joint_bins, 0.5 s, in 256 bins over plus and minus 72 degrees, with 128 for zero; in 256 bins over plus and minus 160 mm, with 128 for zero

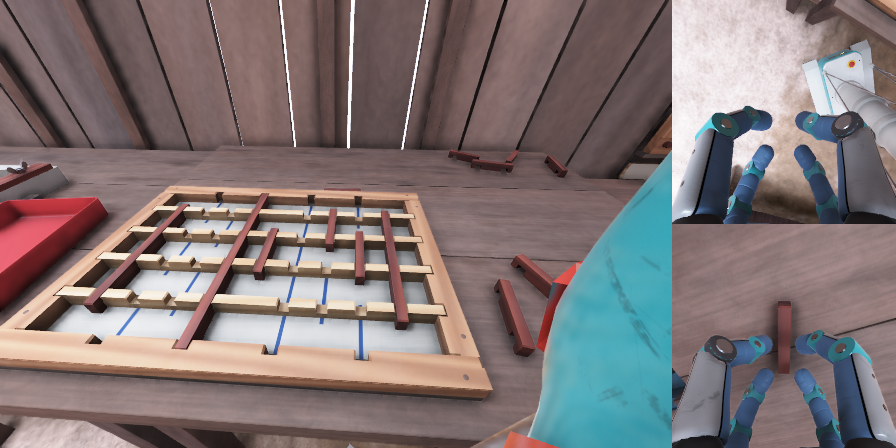R joints 21 128 -108 133 36 -8 69, 20 -547 49, 1 0 -100, 95 -33 1, 32, tips 0 -22 123, 22 0 124, 0 23 124, -22 0 123. L joints 81 79 -73 120 -80 85 -7, 389 303 226, -1 0 -100, 41 -91 0, 31, tips 0 22 123, 22 0 123, 0 -22 123, -22 0 123. Torso joints 492. Base. Head -43 38. Camera 139 -59 278, 58 -54 -61, -68 -73 0

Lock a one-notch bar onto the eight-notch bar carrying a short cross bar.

143 122 113 124 118 125 136 39 128 133 128 124 128 128 128 123 128 133 128 128 128 128 128 128 128 128 128 63 128 128 128 128 128 128 128 128 128 128 128 128 128 128 128 128 128 128
